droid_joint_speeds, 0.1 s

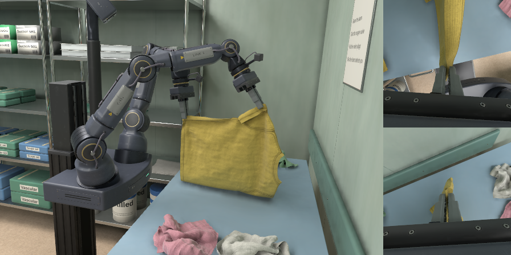R joints -42 46 -24 42 -20 73 42, 649 -27 1225, 57 -9 -82, -28 -96 -9, 4. L joints 5 7 50 104 -24 76 32, 345 68 1141, 18 -8 -98, -31 -95 2, 5. Torso joints 513. Base. Camera 708 -1173 1409, -25 94 -24, 96 27 3

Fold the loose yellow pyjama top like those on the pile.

[-0.13, -0.11, -0.10, -0.20, 0.00, 0.41, 0.33, 0.99, 0.17, -0.39, -0.08, -0.21, 0.27, 0.34, -0.91, 0.94, 0.000, 0.000, 0.000, 0.00]
